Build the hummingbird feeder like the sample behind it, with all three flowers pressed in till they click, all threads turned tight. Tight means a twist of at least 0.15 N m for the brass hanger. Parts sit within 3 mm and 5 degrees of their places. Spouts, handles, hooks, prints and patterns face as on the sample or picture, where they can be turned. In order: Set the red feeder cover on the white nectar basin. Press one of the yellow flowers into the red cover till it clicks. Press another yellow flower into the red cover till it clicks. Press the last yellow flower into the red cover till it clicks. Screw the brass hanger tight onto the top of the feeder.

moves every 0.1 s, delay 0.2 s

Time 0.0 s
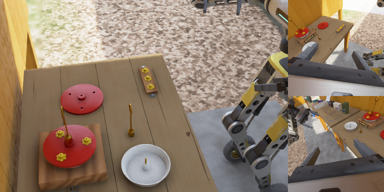C544 R574668540484547413402504520110e570700630 L596681455432552552572532562110e681708428

hold
B501500496
B505500486
B511500472
B516499458
L498501501 B520499446
R500500501 B524499436
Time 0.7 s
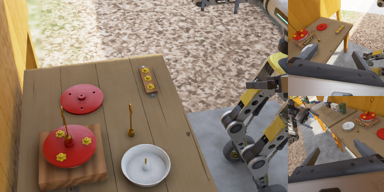C544 R571668544480547414403504525110e572700633 L589681458435552556575533557110e674708426

R500500501 B526499429
L499500500 B528498425
B528498425
R500500501 B527498427
B525498431
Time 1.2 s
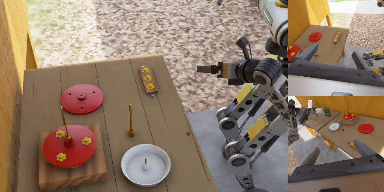C544 R560668565459547422413504548110e581700649 L555681477451552570587532537110e632707424

B522498439
B519499449
B514500461
R500500499 B509500474
L501499499 B504500489
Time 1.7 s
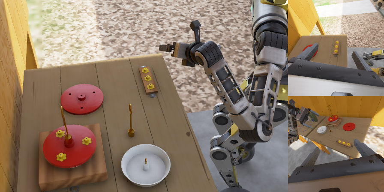C544 R554668585442547433426504567110e595700663 L529681501468552579593532516110e590707433

R500500499 L501499498
hold
hold
hold
L495503501500498500494
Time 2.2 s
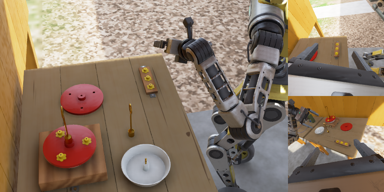C544 R553668588440547435428504569110e598701665 L526681504470552580594533514110e583708436

L489507501501496499488
L479514503502493498500
L470519505502489497495
L463525506502486496500
L458528506502484496494
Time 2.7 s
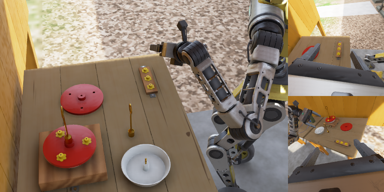C544 R553668588440547435428504569110e598700665 L518686505464551578593529524093e583709436

L455529506503483496500
L454529505503482496494
L455530505503482496500
L455530506503483496494e483511515
L455529506503483496500e480516521
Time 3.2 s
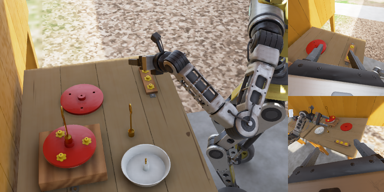C544 R553668588440547435428504569110e598700665 L497700508448551568585521549081e580708437

L455529506503483496495e479518525
L455529505503482496500
L456530505503482496494
L456530505503483496500
L456530505503483496494
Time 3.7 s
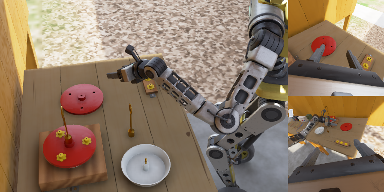C544 R553668588440547435428504569110e598700665 L474716510433552553567512573064e570716448

L456529505503482496500
L457529505503482496500
L460527504503484496500
L466523504503487497500
L477516503502491498500
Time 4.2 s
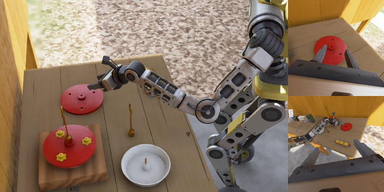C544 R553668588440547435428504569110e598700665 L451732513424556533542503591058e558722466

L487509502501494499500
L494504500
L497501500500498500500
hold
hold
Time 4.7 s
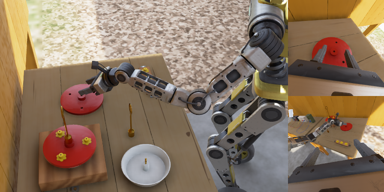C544 R553668588440547435428504569110e598701665 L442738514422557525531500595058e552721477

L500501500
hold
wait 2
L499503501
L497508501500500500487
L494516502
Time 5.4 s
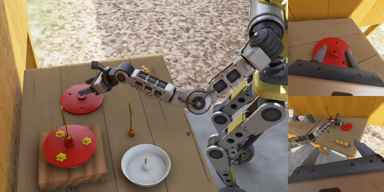C544 R553668588440547435428504569110e598701665 L442738514422557525530500595058e552721477

L492521503
L491522504
L491519503
L494514502
L497508501
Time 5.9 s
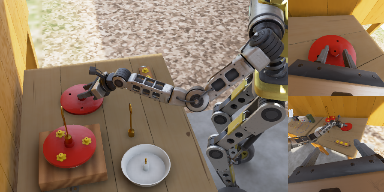C544 R553668588440547435428504569110e598701665 L438748515422557525530500595045e550721482

L499503500
hold
hold
L500500500500500500460
L500500500500500500460
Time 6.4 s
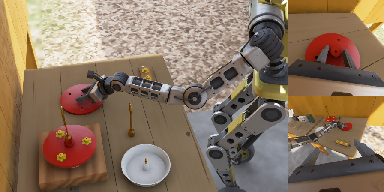C544 R553668588440547435428504569110e598700665 L437751515422557525530500595045e550720483

L500500500500500500463
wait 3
L500496500
L500492500
L502485500
L506480499500501500500
